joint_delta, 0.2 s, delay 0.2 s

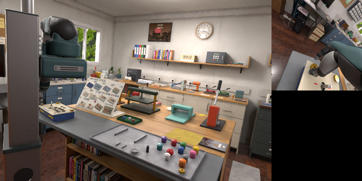R joints -89 74 83 -14 0, 52 622 79, 0 0 -100, 1 100 0, 23, tips 12 18 125, 15 69 125, 7 44 74. Torso joints 860. Base. Camera -137 -837 452, 58 80 -16, 82 -57 9

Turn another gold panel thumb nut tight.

R502483555463501492t505508499i500501500m500500500 B500500500
